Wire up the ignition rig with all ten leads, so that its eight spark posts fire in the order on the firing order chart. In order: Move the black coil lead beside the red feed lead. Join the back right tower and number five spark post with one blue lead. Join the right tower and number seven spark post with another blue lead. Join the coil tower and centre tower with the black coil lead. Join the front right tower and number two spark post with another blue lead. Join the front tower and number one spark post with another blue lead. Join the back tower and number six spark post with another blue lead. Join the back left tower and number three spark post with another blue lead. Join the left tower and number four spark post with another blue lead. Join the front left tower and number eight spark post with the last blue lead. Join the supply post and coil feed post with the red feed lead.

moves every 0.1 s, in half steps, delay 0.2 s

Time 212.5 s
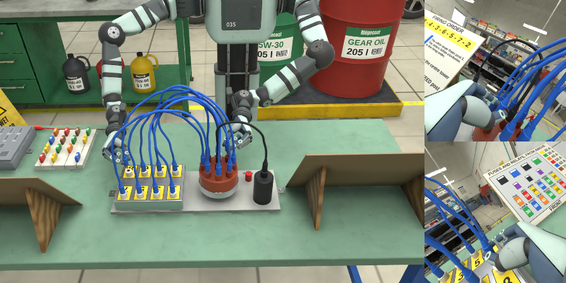C539 R426688462570523432430505429003t515529604i516550605m506538552r492536547e409629559 L507677462432525431428500570002t513471604i513449605m506462553r492464547e582638531

hold
R505496504 L505498504
hold
R504496502
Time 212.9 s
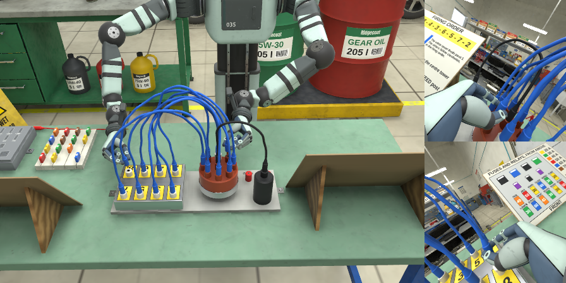C539 R426688462570524432430505429003t517528604i516550605m506538552r492536547e409629559 L507677462432525431428500570002t513471604i513449605m506462553r492464547e583638531

Rt501520492
hold
hold
R501498502498500501500 L503502501
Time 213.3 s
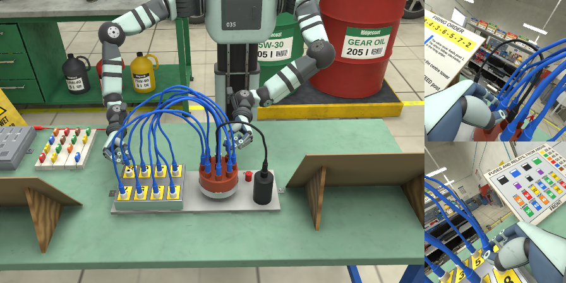C539 R427688462570524432430505429003t517528604i515550605m506538552r492536547e409629559 L507677463432525431428500570002t513471604i513449605m506462553r492464547e583638531

R503500501495502503500 L504506499
R504502502492502506500 L504510502
R504504502491502504500 L502512503498500501500
R501502502491502504500 L504514502498500504500
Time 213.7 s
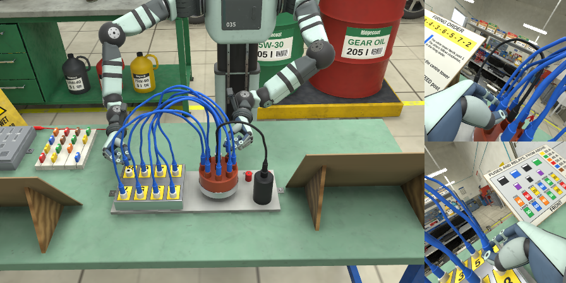C539 R426688462569523432429503429003t516528604i515550605m506538552r492536547e410630559 L508678462432525431428500570002t513471604i513449605m506462553r492464547e583638531

R501502502492500506500 L504514502496500508500
R501500502493500504500 L505510504494500506500
R504500502 L502506503
hold
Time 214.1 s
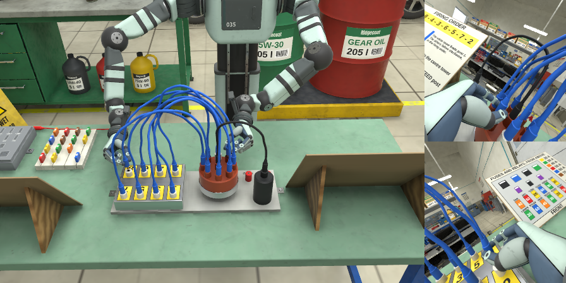C539 R426689461568521430429495430003t516528604i515550605m506538552r492536547e412634558 L508681462432520430428499570002t514471604i513449605m506462553r492464547e580640531

hold
R502500503 L502510506502500499500
R501504504 L501518509503500498500e497518507
R501508504 L499526510
